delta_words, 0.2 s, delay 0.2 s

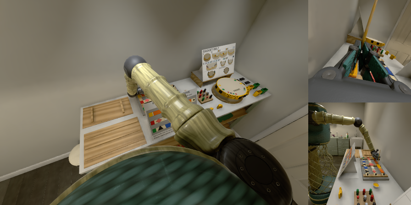R 14 694 804, 93 -7 37, 37 -1 -93, 7. Base. Head -27 50. Camera 821, 0 76 65, 100 0 0

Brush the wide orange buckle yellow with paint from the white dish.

R left 2 down 1 away 3 tipaway 0 close 7 B500500500
